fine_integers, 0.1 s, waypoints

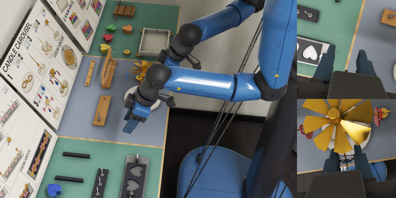R 366 -2 937, 43 0 -90, 0 -100 0, 28. L 436 246 952, 38 3 -92, 8 -100 0, 40. Base. Camera 296 1131 1954, 6 -71 -70, -99 -12 3
36602,-215,93655,30630,-30,6847,2774,43584,24598,95211,-30670,-1290,-6065,3996,0,0,0

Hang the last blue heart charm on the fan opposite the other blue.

36582,-197,93566,30628,-25,6867,3974,43576,24584,95222,-30671,-1127,-6059,3996,54,-49,6
